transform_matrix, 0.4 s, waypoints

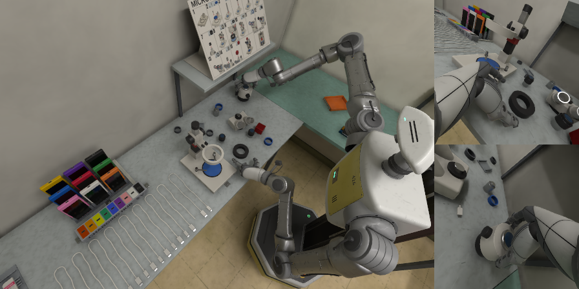R 627 -545 91, 16 -30 -94, 89 45 1, 84, tips 11 2 134, 26 105 136, 7 99 135, -11 44 65. L 495 -88 49, 40 -77 -50, -89 -46 -1, 64, tips 10 4 134, 16 -106 135, 7 -47 80, -11 -44 71. Base. Camera 501 491 995, 13 -54 -83, -94 -34 7
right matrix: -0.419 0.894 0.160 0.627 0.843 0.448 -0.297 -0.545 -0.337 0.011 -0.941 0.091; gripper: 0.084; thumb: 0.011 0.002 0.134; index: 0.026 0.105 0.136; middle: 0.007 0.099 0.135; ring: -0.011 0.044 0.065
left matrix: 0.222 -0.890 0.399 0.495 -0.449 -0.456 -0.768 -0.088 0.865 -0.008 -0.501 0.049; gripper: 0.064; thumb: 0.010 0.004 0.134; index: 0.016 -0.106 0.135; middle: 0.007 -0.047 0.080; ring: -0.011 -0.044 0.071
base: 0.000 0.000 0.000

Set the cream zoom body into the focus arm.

right matrix: -0.410 0.898 0.161 0.631 0.847 0.440 -0.299 -0.521 -0.339 0.014 -0.941 0.128; gripper: 0.069; thumb: 0.013 0.035 0.131; index: 0.025 0.085 0.137; middle: 0.007 0.084 0.133; ring: -0.011 0.045 0.061
left matrix: 0.215 -0.887 0.409 0.496 -0.445 -0.462 -0.767 -0.088 0.870 -0.017 -0.493 0.049; index: 0.016 -0.106 0.136; ring: -0.011 -0.043 0.071
